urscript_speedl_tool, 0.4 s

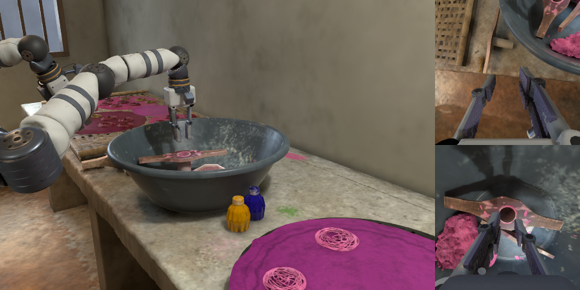R -116 342 1157, 1 100 2, 90 -2 44, 24. L -405 270 1095, 24 88 41, 62 19 -76, 40. Camera 498, -1 31 95, 100 2 0

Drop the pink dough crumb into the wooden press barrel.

speedl(in_tool([0.001, 0.000, -0.091, 0.00, 0.00, 0.00]), a=5) # right
rq_move(172) # right
speedl(in_tool([0.000, 0.000, 0.000, 0.00, 0.00, 0.00]), a=5) # left
rq_move(170) # left
